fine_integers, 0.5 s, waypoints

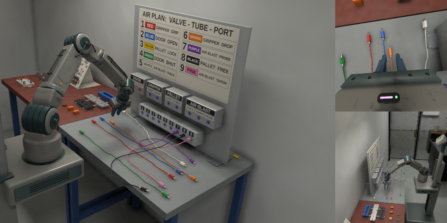R 591 228 927, 4 49 -87, 100 -9 0, 26. Base. Camera -425 -1118 1686, 67 62 -40, 70 -71 8
59139,22756,92668,-20272,-18490,-5300,2552,0,0,0

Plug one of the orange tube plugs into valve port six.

59144,24878,90168,-20244,-18488,-5351,2552,0,2,0
